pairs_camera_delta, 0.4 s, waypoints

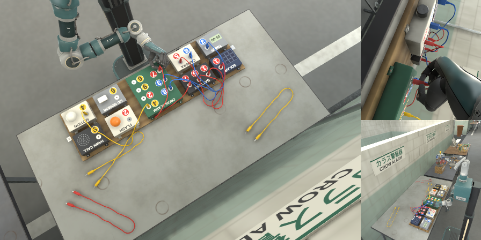R -102 -246 1222, 4 98 21, 100 -3 -4, 0, tips 14 36 106, 18 56 109, 7 45 63, -10 43 56, -22 42 51. Base. Camera 1187, 0 -24 -97

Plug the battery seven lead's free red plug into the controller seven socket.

position x=-4 y=+3 z=+13 rotation rx=+0.2 ry=-0.6 rz=+0.2 thumb thumb_x=+7 thumb_y=+24 thumb_z=-17 index index_x=+6 index_y=-24 index_z=-19 middle middle_x=+0 middle_y=-1 middle_z=+1 ring ring_x=+0 ring_y=-1 ring_z=+1 little little_x=+0 little_y=+0 little_z=+0 | base forward=+0 left=+0 turn_left=+0.0
